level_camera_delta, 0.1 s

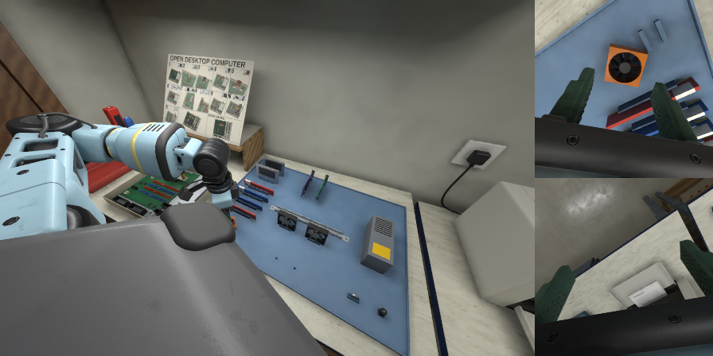R 402 109 -229, 0 100 0, -66 0 75, 110. L -123 441 334, 0 100 0, -28 0 96, 60. Base. Head 49 41. Camera 509, 0 66 75, 100 0 0

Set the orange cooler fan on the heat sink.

R500500500 L499513500500499501500 B500500500 E499500
